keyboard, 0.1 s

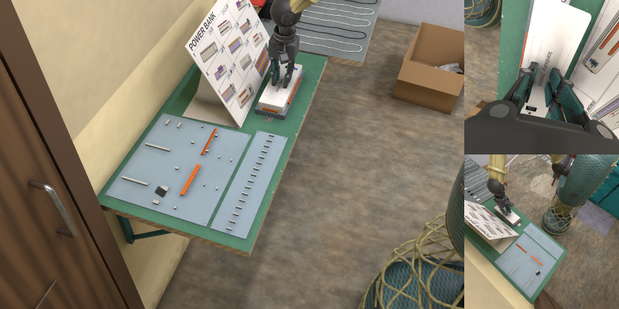R 129 867 1106, 0 100 0, -93 0 36, 25. Camera 926, -2 74 67, 100 3 0

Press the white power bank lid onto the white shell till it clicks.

> r3 x1
